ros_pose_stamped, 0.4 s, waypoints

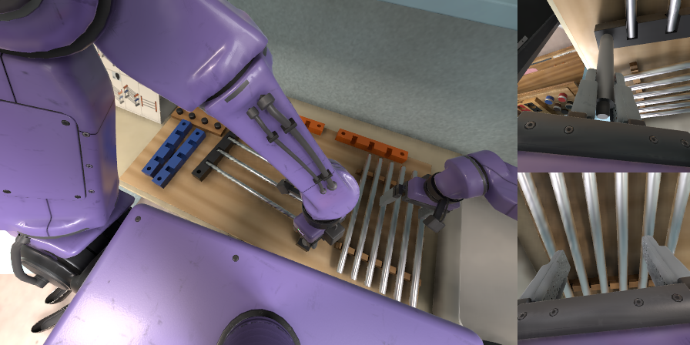R 399 -300 84, 0 0 -100, 0 100 0, 94. L 222 -80 144, -14 -21 -97, 82 -57 0, 21. Base. Head 20 64. Camera 108 21 634, 41 15 -90, 34 -94 0
right_pose: {position: {x: 0.3993, y: -0.3004, z: 0.0841}, orientation: {x: 0.001, y: 1.000, z: 0.000, w: 0.000}}
right_gripper: {position: 0.0940}
left_pose: {position: {x: 0.2220, y: -0.0798, z: 0.1444}, orientation: {x: 0.879, y: 0.458, z: -0.114, w: 0.061}}
left_gripper: {position: 0.0209}
base: {forward: 0.0000, left: 0.0000, turn_left: 0.000}
head: {pan: 0.349, tilt: 1.115}

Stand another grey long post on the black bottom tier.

right_pose: {position: {x: 0.3995, y: -0.3004, z: 0.0840}, orientation: {x: 0.001, y: 1.000, z: 0.000, w: 0.001}}
left_pose: {position: {x: 0.2221, y: -0.0799, z: 0.1443}, orientation: {x: 0.879, y: 0.458, z: -0.114, w: 0.061}}
left_gripper: {position: 0.0379}
base: {forward: 0.0001, left: 0.0000, turn_left: 0.000}
